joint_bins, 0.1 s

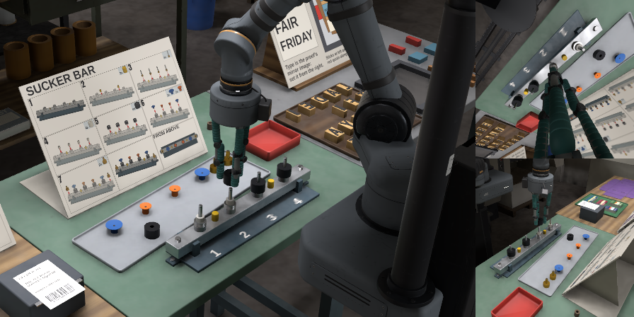R joints 42 -67 18 124 -11 44 -166, 440 21 141, -1 0 -100, 1 100 0, 31. Torso joints 822. Camera -469 1065 1046, 55 -64 -53, -74 -67 5

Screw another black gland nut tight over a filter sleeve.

128 128 129 129 129 126 128 46 128
